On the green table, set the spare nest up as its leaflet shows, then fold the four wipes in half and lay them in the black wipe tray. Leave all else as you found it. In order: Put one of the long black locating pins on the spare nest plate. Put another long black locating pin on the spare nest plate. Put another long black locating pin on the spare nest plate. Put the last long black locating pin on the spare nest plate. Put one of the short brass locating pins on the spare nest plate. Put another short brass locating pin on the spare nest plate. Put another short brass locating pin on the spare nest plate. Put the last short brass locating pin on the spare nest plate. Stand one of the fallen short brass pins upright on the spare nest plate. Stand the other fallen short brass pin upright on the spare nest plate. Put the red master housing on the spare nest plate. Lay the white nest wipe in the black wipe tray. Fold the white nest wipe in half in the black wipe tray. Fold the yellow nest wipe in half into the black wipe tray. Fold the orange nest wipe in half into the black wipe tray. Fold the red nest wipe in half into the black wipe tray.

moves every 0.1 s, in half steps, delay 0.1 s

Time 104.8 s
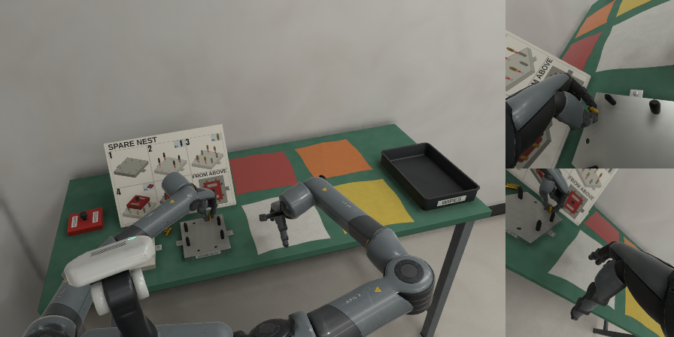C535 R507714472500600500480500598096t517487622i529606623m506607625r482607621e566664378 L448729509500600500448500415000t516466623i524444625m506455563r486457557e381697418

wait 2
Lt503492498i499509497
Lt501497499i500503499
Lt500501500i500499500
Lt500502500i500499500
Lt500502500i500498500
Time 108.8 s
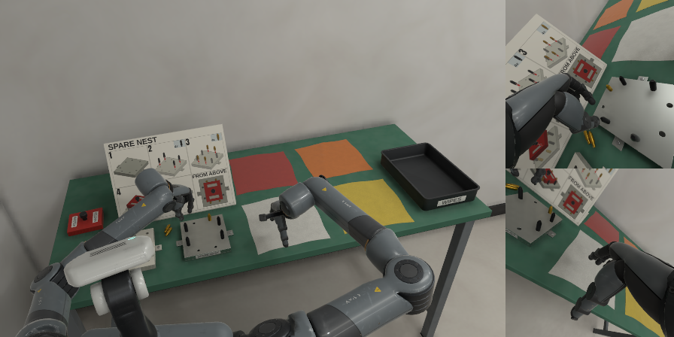C535 R507714472500600500480500598096t517487622i529606623m506607625r482607621e566664378 L426715495500600501467501406013t517474624i525433625m506456575r487460567e358699410

L431502455499482498500
L431502455499482498500
L431502455498480501500
L434500456498480501500
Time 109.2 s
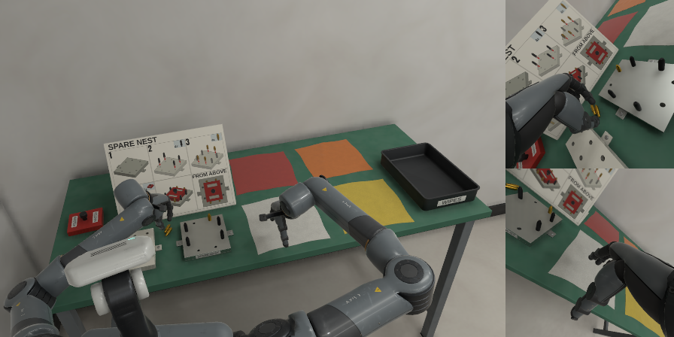C535 R507714472500600500480500598096t517487622i529606623m506607625r482607621e566664378 L413716487501600501479501402013t517474624i525433625m506456575r487460567e348701402

L434500456498480501500
L432502457498482501500
L432502457498482501500
L447512466498484501500
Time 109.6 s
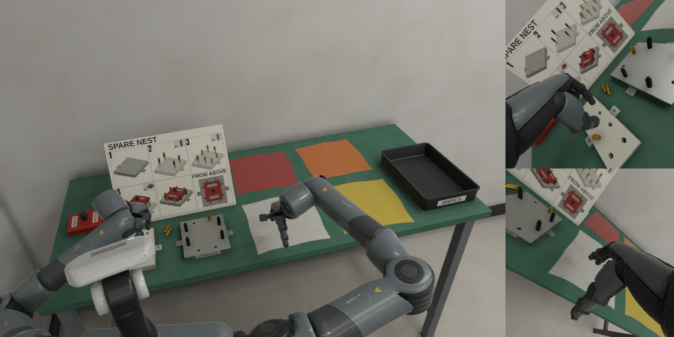C535 R507714472500600500480500598096t517487622i529606623m506607625r482607621e566664378 L398716478500600500494500400013t517474624i525433625m506456575r487460567e338702392

L465528478500490500500
L482540488500494500500
L494544496
L500542500e498508490
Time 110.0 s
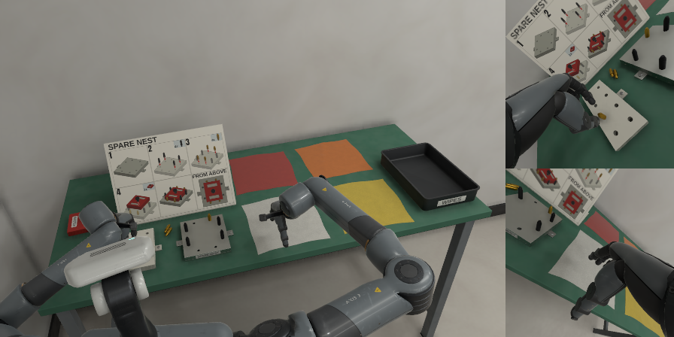C535 R507714472500600500480500598096t517487622i529606623m506607625r482607621e566664378 L389721472501600500503500400013t517474624i525433625m506456575r487460567e332704383

L500534500
L500526500
L500516500
L500508500
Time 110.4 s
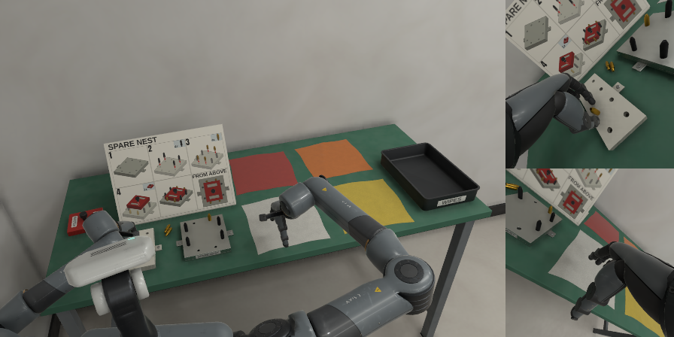C535 R507714472500600500480500598096t517487622i529606623m506607625r482607621e566664378 L389729472500600500503500400013t517474624i525433625m506456575r487460567e332706381

hold
hold
Lt500499500i500501500
Lt500494500i499506500
hold
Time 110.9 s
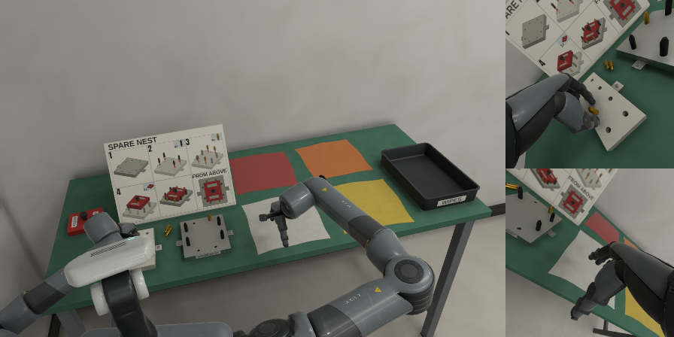C535 R507714472500600500480500598096t517487622i529606623m506607625r482607621e566664378 L389730472500600500503500400011t517472624i525435625m506456575r487460567e332707381

Lt500495500i499506500
Lt500495500i499506500
Lt500495500i499506500
Lt500495500i499507500
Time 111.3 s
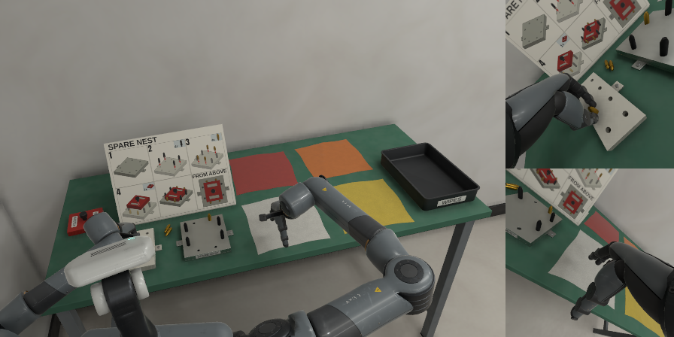C535 R507714472500600500480500598096t517487622i529606623m506607625r482607621e566664378 L389730472500600500503500400002t517467624i525441626m506456575r487460567e332707381

Lt501498499i500504498
Lt501494498i499507497m500500498r500500498
Lt501489496i499510495m500500497r500500497
Li499510496
